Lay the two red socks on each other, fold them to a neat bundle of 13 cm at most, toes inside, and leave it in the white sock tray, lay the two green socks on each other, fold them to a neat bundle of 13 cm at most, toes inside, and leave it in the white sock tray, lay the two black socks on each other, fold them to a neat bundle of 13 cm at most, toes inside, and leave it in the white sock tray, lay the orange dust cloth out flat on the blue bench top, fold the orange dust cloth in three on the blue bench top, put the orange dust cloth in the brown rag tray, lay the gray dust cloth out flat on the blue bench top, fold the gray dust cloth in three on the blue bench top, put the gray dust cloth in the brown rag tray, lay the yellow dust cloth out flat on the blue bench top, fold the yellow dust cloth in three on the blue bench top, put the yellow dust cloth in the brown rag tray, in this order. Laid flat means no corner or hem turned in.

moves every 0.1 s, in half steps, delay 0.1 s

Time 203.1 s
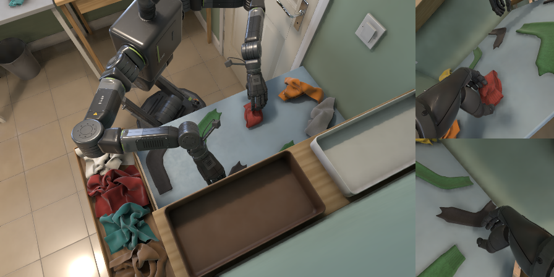C567 R499732317500600500566500425030t515524624i521570625m504569625r488570622l473572609e403681332 L541748401504598481481519596053t515487624i521419626m504419626r488419622l473417609e546704512

L498524502
L498522502498500500500
L500520502
L500514504
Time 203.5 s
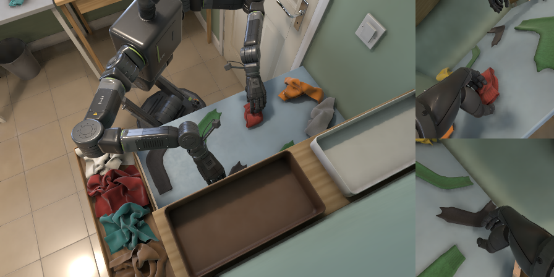C567 R499732317500600500566500425030t515524624i521570625m504569625r488570622l473572609e403681332 L541753401504598480481520596053t515487624i521419626m504419626r488419622l473417609e546707512

hold
Lm501500500
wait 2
Lt500495500i500505500m500505500r500505500l500506500
hold
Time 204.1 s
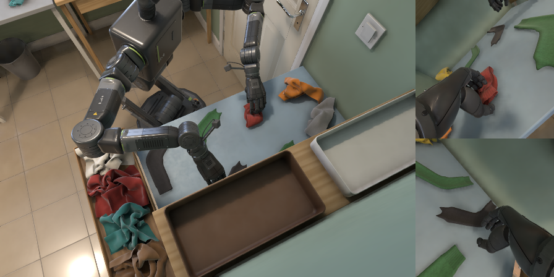C567 R499732317500600500566500425030t515524624i521570625m504569625r488570622l473572609e403681332 L541754401504598480481520596053t515487624i521419626m504419625r488419622l473417609e546707512

Lt500495500i500505500m500505500r500505500l500506500
Lt500496500i500506500m500505500r500505500l500506500
Lt500496500i500506500m500505500r500505500l500505500
Lt500496500i500506500m500505500r500505500l500505500
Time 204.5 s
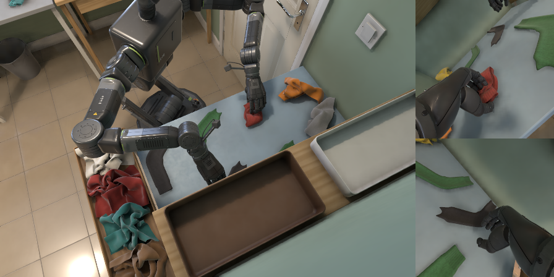C567 R499732317500600500566500425030t515524624i521570625m504569625r488570622l473572609e403681332 L541754401504598480481521596041t515481624i521425626m504424625r488426622l473425609e546707512

Lt500496500i500506500m500505500r500505500l500505500
Lt500496500i500507500m500505500r500505500l500505500
Lt499496500i500507500m500505500r500505500l500505500
Lt499496500i500507499m500505500r500505500l500505500
